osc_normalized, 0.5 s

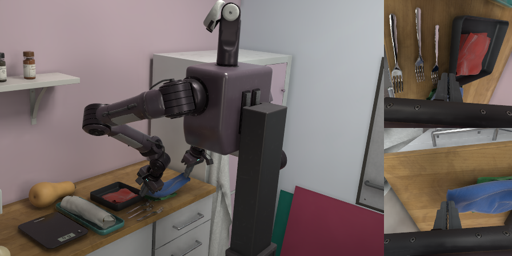R 408 -260 961, 38 -1 -93, 1 100 0, 2. L 421 9 949, 53 -10 -84, 84 2 53, 2. Base. Camera -739 1156 1708, 60 -75 -27, -77 -64 6

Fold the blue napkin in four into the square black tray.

[-0.076, 0.002, 0.017, 0.000, 0.000, 0.000, 0.94, -0.074, 0.003, 0.015, 0.000, 0.000, 0.000, 0.95, 0.000, 0.000, 0.000]
